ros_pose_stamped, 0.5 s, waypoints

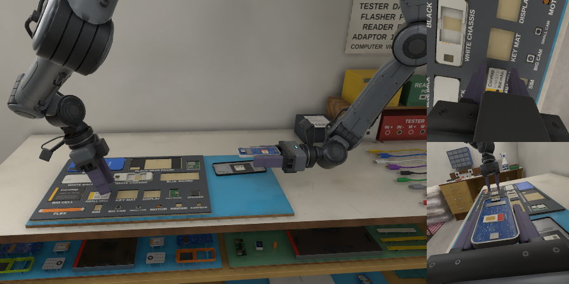R 166 -6 100, 37 93 1, 93 -37 0, 49. L 281 369 51, -12 -31 -94, -93 37 -1, 39. Base. Camera -499 472 499, 81 -42 -40, -46 -89 1
right_pose: {position: {x: 0.1659, y: -0.0061, z: 0.0998}, orientation: {x: -0.584, y: -0.395, z: -0.587, w: 0.399}}
right_gripper: {position: 0.0492}
left_pose: {position: {x: 0.2811, y: 0.3691, z: 0.0509}, orientation: {x: 0.553, y: -0.816, z: 0.097, w: 0.138}}
left_gripper: {position: 0.0390}
base: {forward: 0.0000, left: 0.0000, turn_left: 0.000}

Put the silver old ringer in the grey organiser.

right_pose: {position: {x: 0.1657, y: -0.0069, z: 0.0998}, orientation: {x: -0.584, y: -0.395, z: -0.587, w: 0.398}}
right_gripper: {position: 0.0352}
left_pose: {position: {x: 0.2286, y: 0.1931, z: 0.1054}, orientation: {x: 0.560, y: -0.824, z: 0.048, w: 0.073}}
left_gripper: {position: 0.0200}
